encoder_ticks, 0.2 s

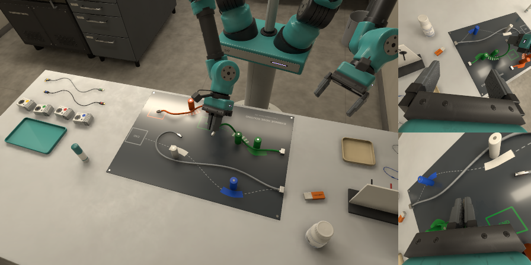R joints -20 52 102 -121 27 -37, 751 55 81, 70 9 -71, -16 -95 -28, 5. L joints 18 14 122 -87 -18 -136, 621 383 229, 73 -31 -60, -39 -92 -1, 94. Camera 1235 319 801, -49 -33 -80, -47 88 -8
1823,2638,3204,673,2354,1623,5,2252,2205,3440,1059,1844,499,94

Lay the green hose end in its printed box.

1802,2626,3238,715,2413,1693,0,2252,2205,3440,1059,1845,499,94
